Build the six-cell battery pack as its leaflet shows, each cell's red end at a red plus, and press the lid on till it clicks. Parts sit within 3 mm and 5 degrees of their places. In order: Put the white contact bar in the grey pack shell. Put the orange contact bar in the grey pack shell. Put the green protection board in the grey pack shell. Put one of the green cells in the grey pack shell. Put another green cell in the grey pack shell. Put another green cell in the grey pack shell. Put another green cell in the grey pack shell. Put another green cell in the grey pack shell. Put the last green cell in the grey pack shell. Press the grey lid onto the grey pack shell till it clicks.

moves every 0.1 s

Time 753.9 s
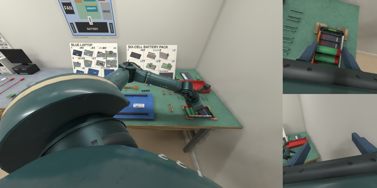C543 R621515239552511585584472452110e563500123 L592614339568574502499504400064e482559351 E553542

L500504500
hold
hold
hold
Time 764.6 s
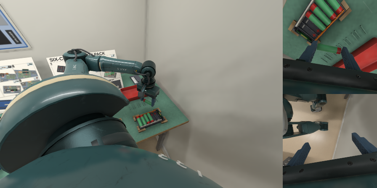C543 R562569232487599512568500573110e574476162 L510604341503600504425499566064e434544345 E553542

L518503463498538502500e528504512
L512508473499529502500e522506509
L508512482499519501500
L504512491499509500500
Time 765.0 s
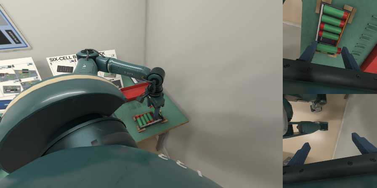C543 R563568232487598512568500573110e574476161 L516607329501600501460499592064e443545349 E553542

L501510497
L500506500500500500500
L500502501
hold
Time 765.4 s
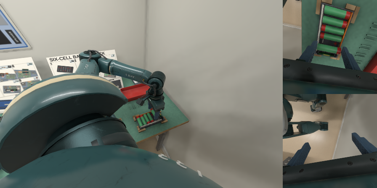C543 R562568232487599512568500573110e574476161 L516609329501600501463499593064e444546349 E553542

hold
L500500500
L500502500
L500504500500499501500
L500505500501499501500
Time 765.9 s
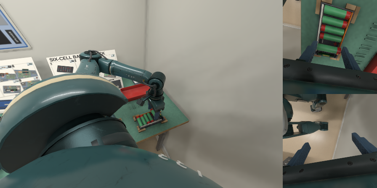C543 R563568232487599512568500573110e574476161 L516610329500600501462499593064e444546349 E553542

L500505500
L500506499
L500506500500499501500
L500506500
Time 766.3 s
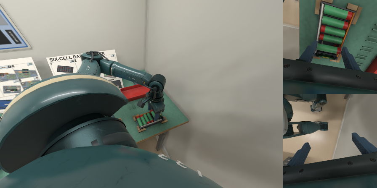C543 R562568232487599512568500573110e574476161 L516613329499600502461498592064e445547350 E553542

L500506500
L500506500
L500506500
L500506500
